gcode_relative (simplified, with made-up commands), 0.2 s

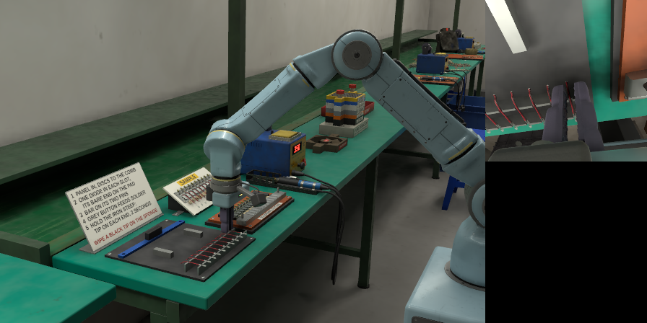R 595 168 26, 0 -1 -100, 1 -100 1, 9. Base. Camera -7 1282 546, 43 -86 -28, -89 -45 1

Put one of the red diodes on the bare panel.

G91 G1 X-0.1 Y-0.7 Z0.0 A0.0 B0.0 C0.0 S9.3
